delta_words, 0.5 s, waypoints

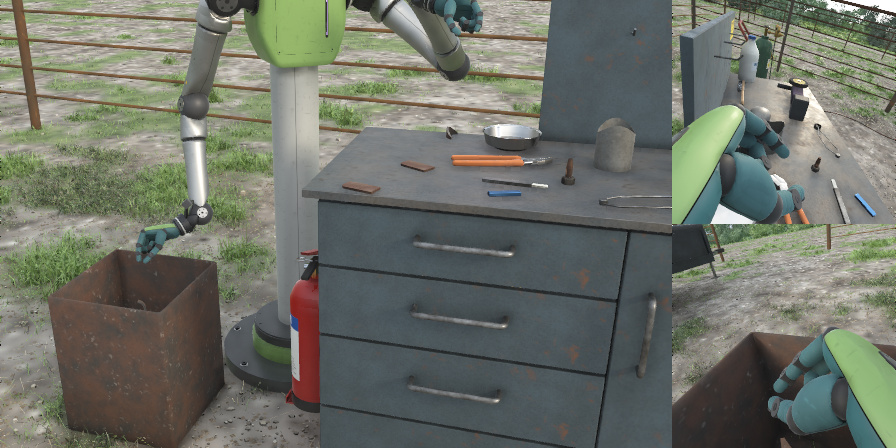R -568 897 1993, -28 64 -72, -96 -20 20, 0, tips 15 37 124, 16 57 126, 6 45 63, -10 43 56, -22 42 51. L 321 228 1866, 6 58 -81, -98 20 7, 18, tips 15 -23 124, 15 -70 125, 7 -43 74, -10 -40 66, -21 -39 59. Camera 1409, 0 37 93, 100 0 0

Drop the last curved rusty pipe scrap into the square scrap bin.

R open 9t500493500i499508499m500498507r500497509l501498505 L right 0t500500500i499501500m500500500l500500500
